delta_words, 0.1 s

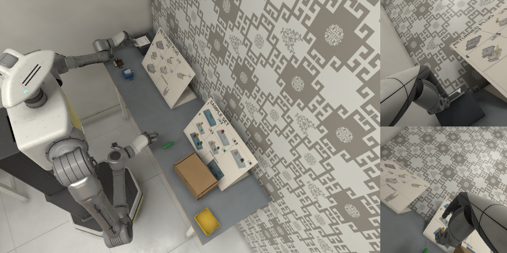R -90 1245 586, 57 69 45, 53 -73 43, 23, tips 14 24 134, 16 79 135, 6 47 80, -11 44 71. L -271 1291 1320, 65 64 41, -54 77 -34, 0, tips 17 -39 134, 19 -52 135, 7 -48 68, -11 -46 60. Base. Camera 1386, 7 88 47, 100 -8 0

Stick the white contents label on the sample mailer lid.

R right 0 tipaway 0 close 1t500500500i500499500m500500500r500500500 L left 1 open 1t500490497i502510496m500500500r500500500 B500500500
